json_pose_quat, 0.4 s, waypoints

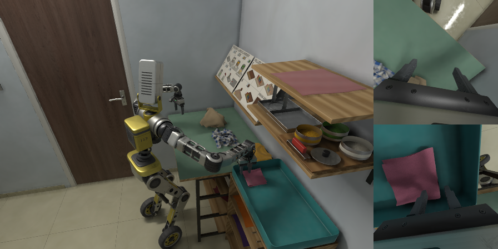R 414 -489 824, 0 0 -100, -91 42 0, 43. L 394 246 964, 1 0 -100, 1 100 0, 90. Base. Camera -423 -1135 1826, 46 71 -53, 82 -56 -5
{"right": {"position": [0.414, -0.489, 0.824], "rotation": [0.001, -0.539, 0.842, 0.001], "gripper": 0.043}, "left": {"position": [0.394, 0.246, 0.964], "rotation": [0.003, 0.003, 1.000, -0.002], "gripper": 0.090}, "base": [0.000, 0.000, 0.000]}

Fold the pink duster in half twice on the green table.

{"right": {"position": [0.417, -0.491, 0.803]}, "base": [0.000, 0.000, 0.001]}
